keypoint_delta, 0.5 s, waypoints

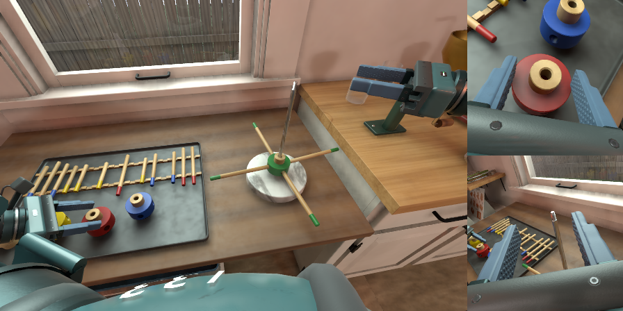R 234 178 378, -85 7 52, 53 0 85, 56. L -349 478 271, 63 60 48, 61 -1 -79, 59. Base. Head 21 45. Camera 553, 0 71 71, 100 0 0

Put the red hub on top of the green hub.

R500500500 L500500500476500531524500468 B500500500 E499500
